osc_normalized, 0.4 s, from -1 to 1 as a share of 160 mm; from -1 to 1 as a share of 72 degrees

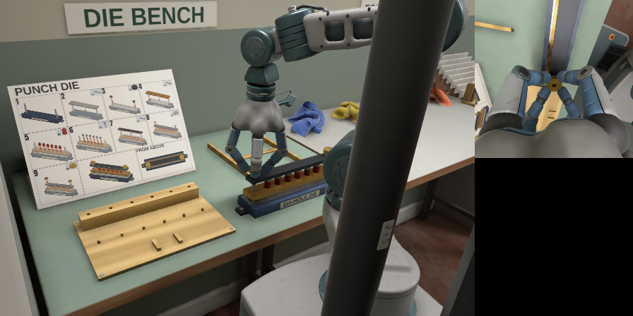R 392 52 111, 0 0 -100, -90 44 0, 24, tips 0 -20 155, 22 0 157, 0 23 155, -21 0 156. Base. Camera -296 411 514, 81 -37 -44, -40 -92 4

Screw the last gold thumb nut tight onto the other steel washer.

[-0.004, -0.001, 0.001, 0.001, -0.001, -0.416, 0.88, 0.000, 0.000, 0.000, 0.000, 0.000, 0.000, 0.000, 0.000, 0.000, 0.000, 0.000, 0.000, 0.000, 0.000, 0.000]
